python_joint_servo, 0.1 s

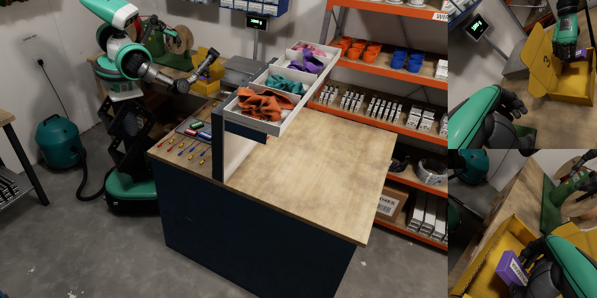R joints 50 13 -26 75 66 -98 -79, 532 -58 971, 17 5 -98, -32 95 -1, 34, tips 16 22 124, 21 71 126, 4 69 125, -12 65 121, -28 67 109. L joints 28 26 2 130 44 -108 3, 437 217 1100, 7 -2 -100, -91 41 -7, 35, tips 15 -22 124, 21 -71 126, 4 -72 125, -12 -72 121, -27 -74 109. Torso joints 318. Base. Camera -411 -1876 1982, 40 66 -63, 86 -51 1
right.servo_j([0.867, 0.220, -0.462, 1.315, 1.144, -1.704, -1.373])
right.gripper.move(0.034)
right.move_thumb(0.016, 0.022, 0.124)
right.move_index(0.021, 0.071, 0.126)
right.move_middle(0.004, 0.069, 0.125)
right.move_ring(-0.012, 0.065, 0.121)
right.move_little(-0.028, 0.067, 0.109)
left.servo_j([0.494, 0.458, 0.039, 2.268, 0.768, -1.889, 0.053])
left.gripper.move(0.035)
left.move_thumb(0.015, -0.022, 0.124)
left.move_index(0.021, -0.071, 0.126)
left.move_middle(0.004, -0.072, 0.125)
left.move_ring(-0.012, -0.072, 0.121)
left.move_little(-0.027, -0.074, 0.109)
torso.move(0.318)
base.move(0.000, 0.000, 0.000)

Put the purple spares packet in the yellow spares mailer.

right.servo_j([0.866, 0.228, -0.520, 1.242, 1.161, -1.624, -1.422])
right.gripper.move(0.019)
right.move_thumb(0.016, 0.032, 0.122)
right.move_index(0.021, 0.062, 0.124)
right.move_middle(0.004, 0.070, 0.125)
right.move_ring(-0.012, 0.064, 0.121)
left.servo_j([0.492, 0.458, 0.039, 2.267, 0.767, -1.887, 0.052])
left.move_middle(0.004, -0.071, 0.125)
left.move_ring(-0.012, -0.072, 0.122)
left.move_little(-0.028, -0.073, 0.109)
